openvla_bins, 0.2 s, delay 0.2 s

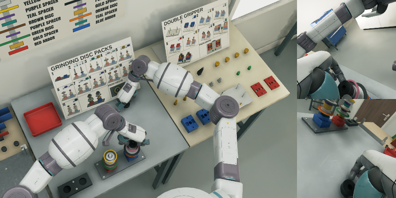R -117 30 1889, -12 48 87, -64 64 -43, 28, tips 24 24 133, 24 92 135, 8 54 92. L -70 199 1633, -11 47 88, -99 -7 -9, 17, tips 24 -33 133, 26 -83 135, 9 -56 79. Base. Camera 1676, 11 -48 -87

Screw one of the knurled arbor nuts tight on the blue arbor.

128 128 128 128 128 128 60 128 128 128 128 128 128 128 128 128 129 129 127 118 169 203 3 128 128 128 128 128 128 128 128 128 128 128 128
